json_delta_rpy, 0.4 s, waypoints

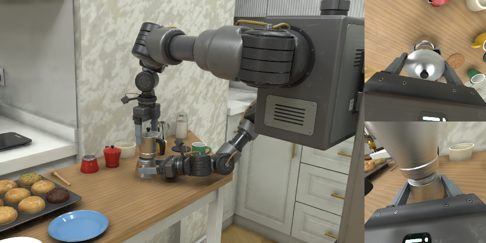R 631 74 34, 89 42 -18, 43 -90 0, 78. L 634 74 146, 0 -1 -100, 28 -96 1, 88. Base. Camera -295 873 522, 67 -70 -25, -72 -69 4

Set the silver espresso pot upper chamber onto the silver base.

{"right": {"position": {"x": -0.3, "y": 0.1, "z": -0.5}, "rotation": {"roll": 0.3, "pitch": 0.3, "yaw": 0.0}, "grip": 0.62}, "left": {"position": {"x": 0.0, "y": 0.2, "z": -2.0}, "grip": 0.71}}
